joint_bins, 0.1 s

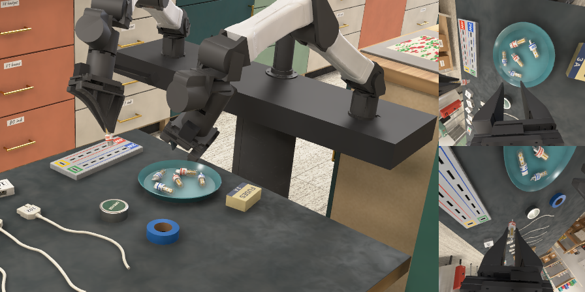R joints 25 62 38 49 88 44, 590 -11 120, 45 25 -85, 23 90 38, 15. L joints 8 57 51 63 66 29, 533 141 101, 9 -42 -90, -30 85 -43, 34. Camera 1528 945 697, -74 -53 -41, -61 79 8

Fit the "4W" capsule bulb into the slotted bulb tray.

125 135 114 148 137 102 37 133 128 128 131 132 96 115
